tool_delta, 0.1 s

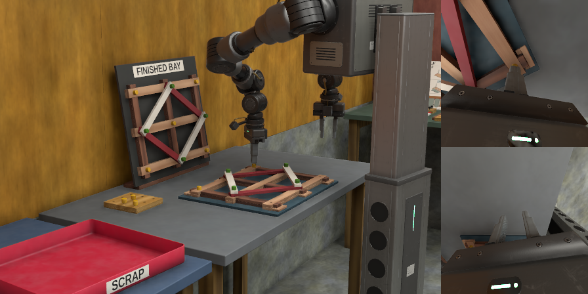R 401 500 2540, 0 100 0, 95 0 -32, 33. L 122 577 2467, 0 100 0, -24 0 97, 0. Base. Camera 1432, 0 21 98, 100 0 0

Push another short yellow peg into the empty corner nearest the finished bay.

R500500500500500500500 L499500504500500500501 B500500500
